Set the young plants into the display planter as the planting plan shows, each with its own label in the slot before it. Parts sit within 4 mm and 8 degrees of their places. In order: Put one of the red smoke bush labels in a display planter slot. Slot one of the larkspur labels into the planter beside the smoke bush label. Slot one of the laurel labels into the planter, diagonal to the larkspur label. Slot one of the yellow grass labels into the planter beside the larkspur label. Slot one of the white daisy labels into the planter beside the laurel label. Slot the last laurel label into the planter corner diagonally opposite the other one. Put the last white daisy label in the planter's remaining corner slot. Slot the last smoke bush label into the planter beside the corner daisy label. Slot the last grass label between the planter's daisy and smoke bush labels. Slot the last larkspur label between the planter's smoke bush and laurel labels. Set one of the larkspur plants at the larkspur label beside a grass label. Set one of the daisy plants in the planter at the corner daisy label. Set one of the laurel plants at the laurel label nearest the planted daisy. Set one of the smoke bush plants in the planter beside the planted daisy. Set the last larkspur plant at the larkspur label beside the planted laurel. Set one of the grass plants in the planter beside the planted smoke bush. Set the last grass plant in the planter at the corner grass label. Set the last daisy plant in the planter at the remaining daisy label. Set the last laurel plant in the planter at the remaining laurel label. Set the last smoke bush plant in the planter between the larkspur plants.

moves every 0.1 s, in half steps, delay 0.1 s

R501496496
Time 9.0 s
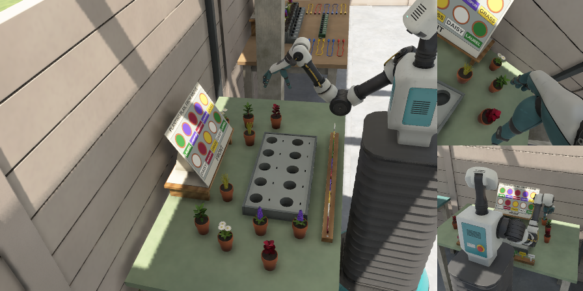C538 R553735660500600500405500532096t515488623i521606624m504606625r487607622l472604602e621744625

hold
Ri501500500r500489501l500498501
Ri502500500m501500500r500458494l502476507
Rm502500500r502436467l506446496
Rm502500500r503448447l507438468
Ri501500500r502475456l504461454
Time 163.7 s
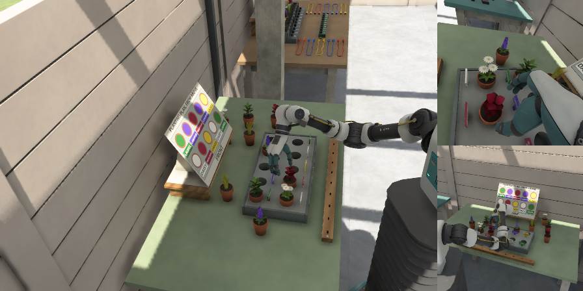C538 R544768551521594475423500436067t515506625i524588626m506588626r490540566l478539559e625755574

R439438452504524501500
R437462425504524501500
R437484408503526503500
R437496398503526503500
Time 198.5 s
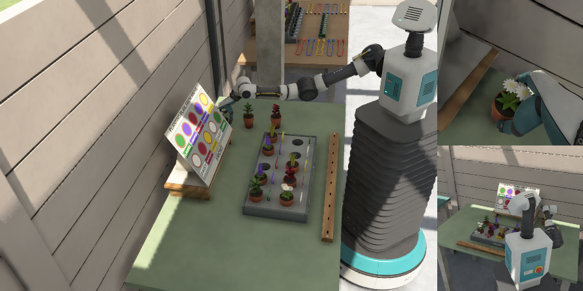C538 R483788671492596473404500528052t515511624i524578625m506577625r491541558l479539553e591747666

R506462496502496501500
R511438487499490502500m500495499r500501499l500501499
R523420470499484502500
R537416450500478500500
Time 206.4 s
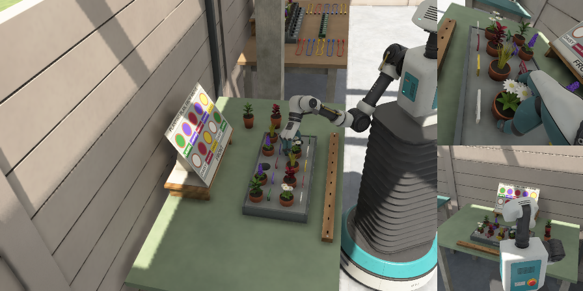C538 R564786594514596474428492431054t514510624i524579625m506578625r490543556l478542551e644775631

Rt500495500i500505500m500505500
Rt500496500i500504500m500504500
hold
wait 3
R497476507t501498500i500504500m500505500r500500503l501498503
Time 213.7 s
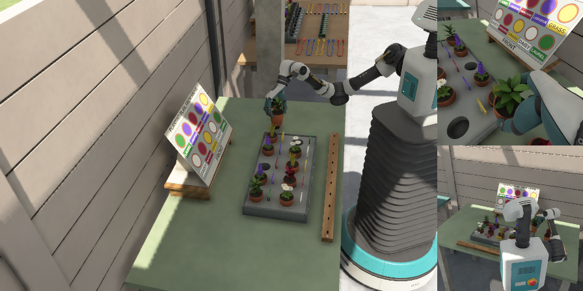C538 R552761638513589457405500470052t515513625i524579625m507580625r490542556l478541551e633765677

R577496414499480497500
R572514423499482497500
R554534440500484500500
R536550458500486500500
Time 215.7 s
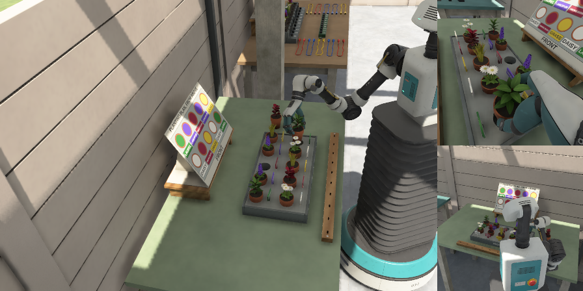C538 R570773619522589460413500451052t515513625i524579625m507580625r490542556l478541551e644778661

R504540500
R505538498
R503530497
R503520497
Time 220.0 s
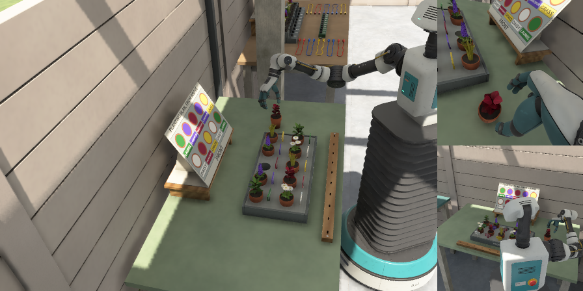C538 R548773676517594471413500452068t515505625i524588625m507588626r490540566l479539560e635752699

R517558472
R513546477
R511532483
R510518487t500505500i500494500m500494500
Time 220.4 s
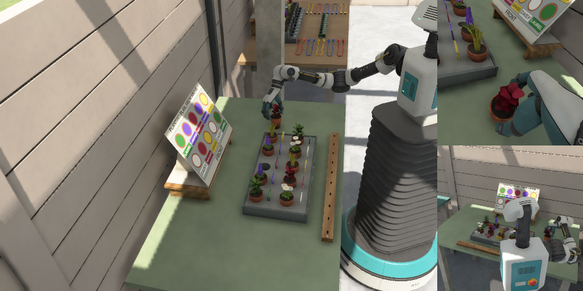C538 R551785671517594470412500452068t515505625i524588625m507588626r490540566l479539560e640759697

R506508491t500511500i500488500m500488500
Rt500511500i500488500m500488500
Rt500505500i499488500m500487500
R503498499t500500499i499500500m499499499
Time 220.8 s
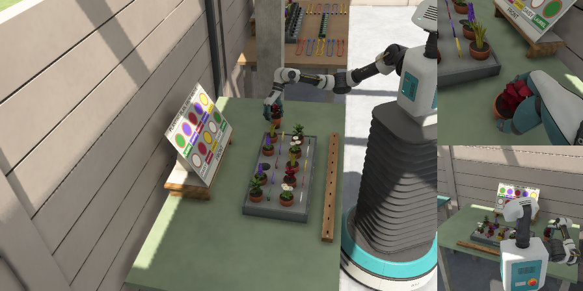C538 R551787669517594470413500452053t515511625i524578626m507579626r490540566l479539560e642761696

Rt500506500i499499500m499498499r500500499l500500499
Rt501513499i500499499m499498498r500500497l501500497
hold
R503486499t500512499i500495499m500494499r500500497l501501497
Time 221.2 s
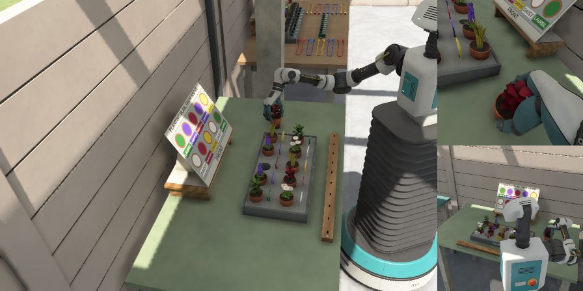C538 R551788669517594470413500452052t515511624i524578625m506579625r490540565l479539558e642761696

R501464498r500500497l501500497
R500436494
R499412487r500500497l500500498
R496400473
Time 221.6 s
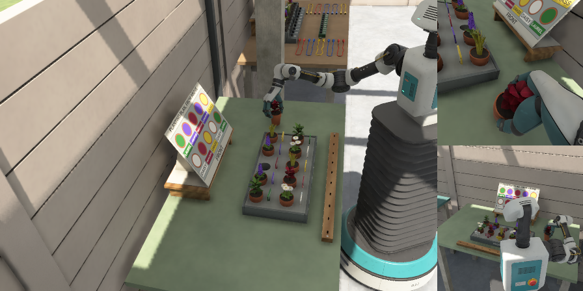C538 R551780669517594470412500452052t515512624i524578625m506579626r491540561l480539555e641759697

R492398456r499500497l500500498
R486404438
R481414424t500511499r500501497l500501498
R477428411
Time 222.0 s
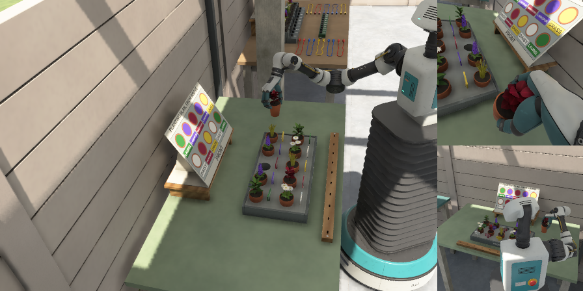C538 R549760659516594470412500452052t515512624i524578625m506579626r490540558l479539553e632755691

R476440402
R476450398r499501499l500501499
R476458393
R475466391
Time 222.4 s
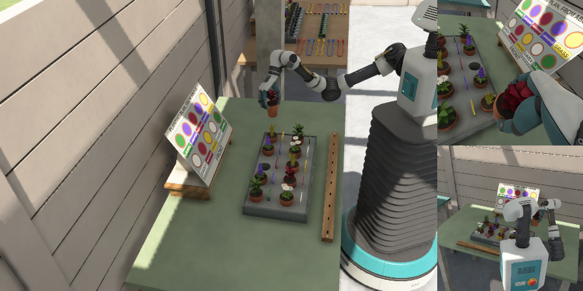C538 R543749640517594470412500452052t515512624i524578625m506579626r490541557l479541551e620753670

R473474388r500502499l500501500
R473480390
R472486388
R473494390499500502500
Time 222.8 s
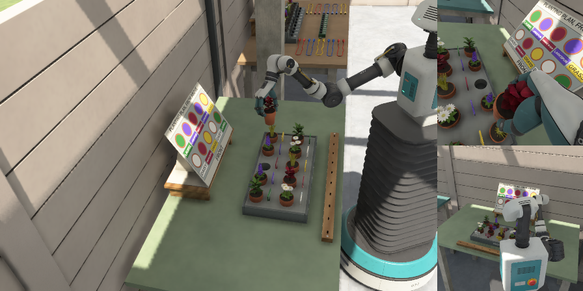C538 R537745617517594470413501451052t515512624i524578625m506579626r490543556l478542551e615747648

R473502390
R474514393
R474530393
R477550407
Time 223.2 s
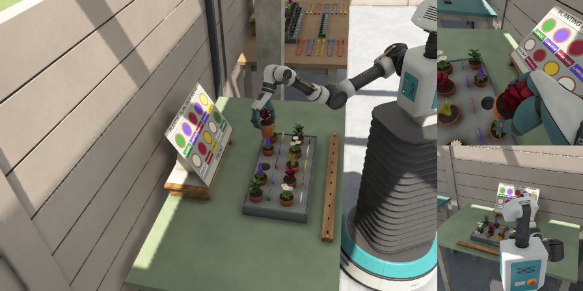C538 R531747595517594470413501451052t515512624i524578625m506579626r490543556l478542551e614740631

R480570421
R486582443
R493586465
R498574482
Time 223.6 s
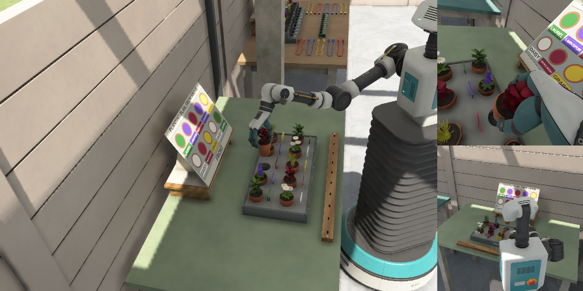C538 R527762580517594470413501451052t515512624i524578625m506579626r490543556l478542551e615736622

R500556494
R501532498
hold
hold
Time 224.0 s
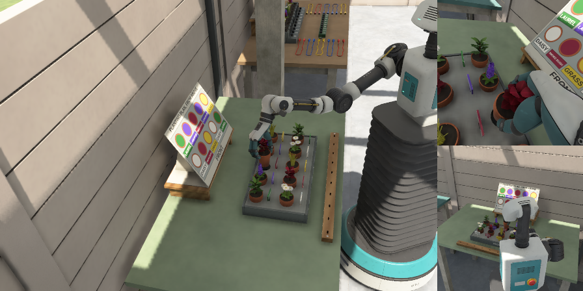C538 R527773579517594470413500451052t515512624i524578625m506579626r490543556l478542551e617739622

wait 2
R504510500
R504524500
R505536498
R503538497
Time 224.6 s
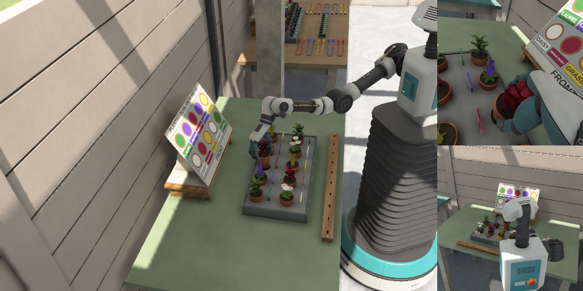C538 R527775579517594470413500451052t515512624i524578625m506579626r490543556l478542551e617740622

R505536498
R504530500
R504520500
R504514500t499508500i499496500m500495499
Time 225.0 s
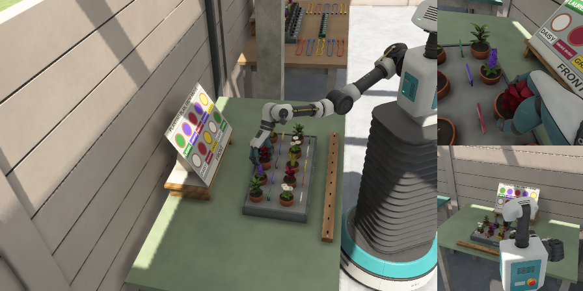C538 R527783578517594470413500451052t515512624i524578625m506579626r490543556l478542551e618742622

Rt500503500i500499500m500498500
Rt500499500i500501500m500501500
Rt500497500i500503500m500504500
Rt500495500i500505500m500505500
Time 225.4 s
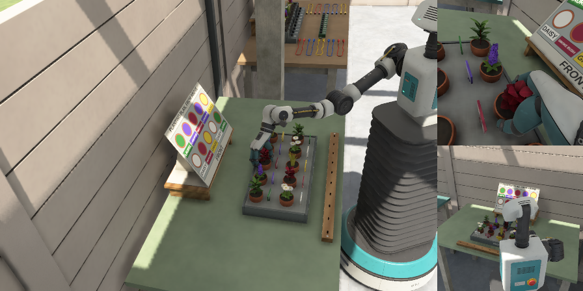C538 R527785578516594470413500451053t515511624i524579625m506580626r490543556l478542551e618742622

Rt500496500
Rt500499500i500504500m500503500r500499502l500499501
R503496499r500496504l501497503
Rr500499505l500499504
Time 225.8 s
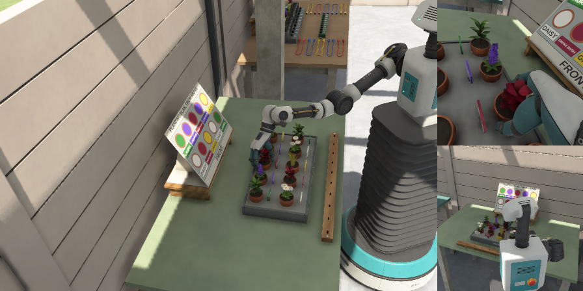C538 R527786579517594470413500451062t515507624i524583625m506584626r490543556l478542551e618742622

Rt500501500r500499503l500499503
Rr500501505l500501504
Rl501499504
Rl501499504
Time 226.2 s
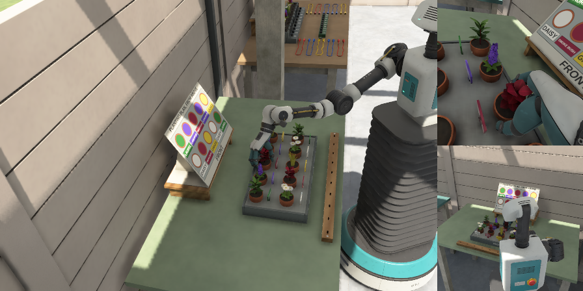C538 R527786578517594470413500451062t515508624i524585625m506585626r490541561l478540555e618742622

Rr500500502
R501486503t500498500i500503500m500503500
R497466512r500499501
R491440522t500498500i500503500r500499501
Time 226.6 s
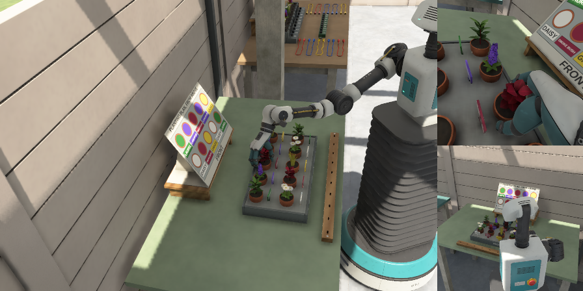C538 R527785579517594470413500451063t515508624i524585625m506586626r490541565l479539559e618742623

R487418532
R496400531
R512388524
R528388516
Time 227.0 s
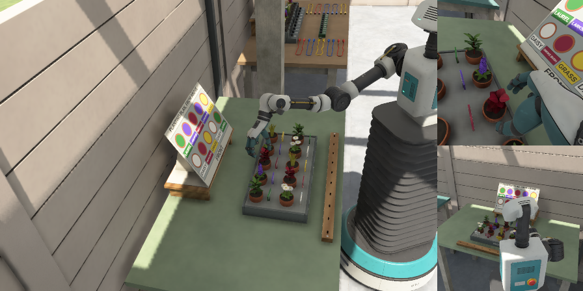C538 R525770584516594470412500452067t515506624i524588625m506588626r490540566l479539559e615738625

R538398507
R538416502t500492500i500508500m500508500
R530436499
R520460499
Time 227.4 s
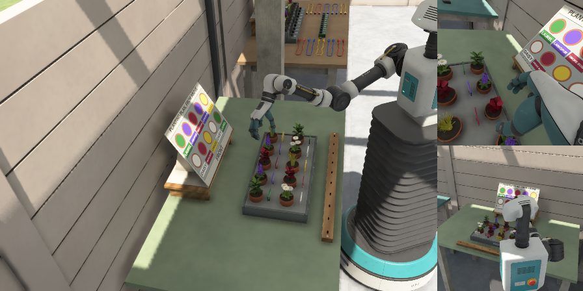C538 R531750587516594470412499452070t515505625i524590626m506590626r490540566l479539559e615738625

R509480499
hold
R503496499
hold
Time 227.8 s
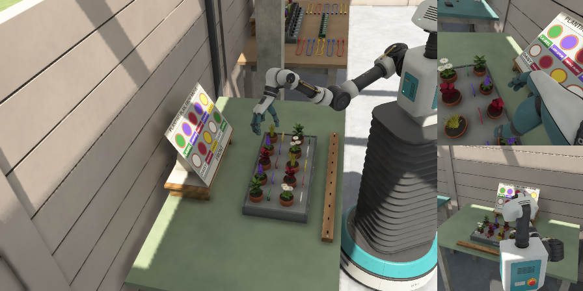C538 R533745587516594470413500452083t515498624i524596625m506596626r490540566l479539559e615737624

hold
hold
hold
hold
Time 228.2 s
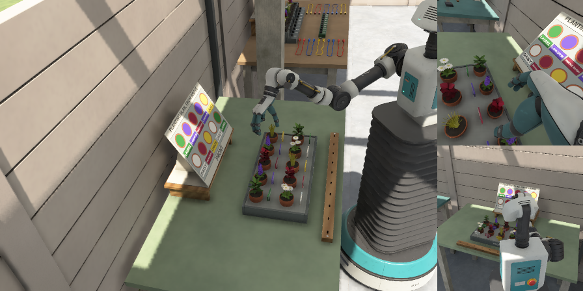C538 R533745587516594470413500451083t515498624i524596625m506596626r490540566l479539559e615737624

hold
hold
hold
hold
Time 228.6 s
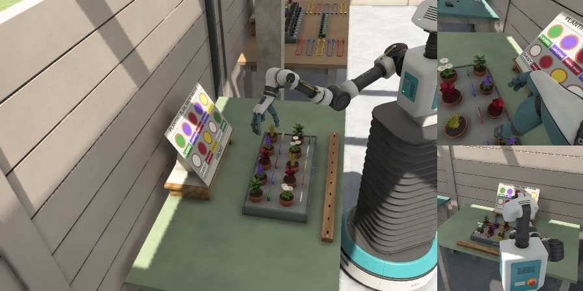C538 R533745587516594470413500451083t515498624i524596625m506596626r490540566l479539559e615737624

done
